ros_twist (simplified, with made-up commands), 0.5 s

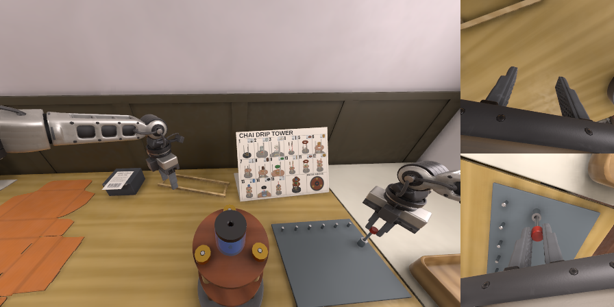R 479 -351 104, 0 0 -100, -71 -71 0, 17. L 480 320 161, 0 0 -100, -50 -87 0, 58. Base. Camera 127 19 545, 82 18 -54, 21 -98 0

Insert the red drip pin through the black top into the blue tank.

right_twist: {linear: {x: -0.005, y: 0.010, z: 0.166}, angular: {x: 0.00, y: 0.00, z: 0.00}}
right_gripper: {position: 0.010}
left_twist: {linear: {x: 0.000, y: 0.000, z: 0.000}, angular: {x: 0.00, y: 0.00, z: 0.00}}
left_gripper: {position: 0.058}
cmd_vel: {linear: {x: 0.000, y: 0.000}, angular: {z: 0.000}}
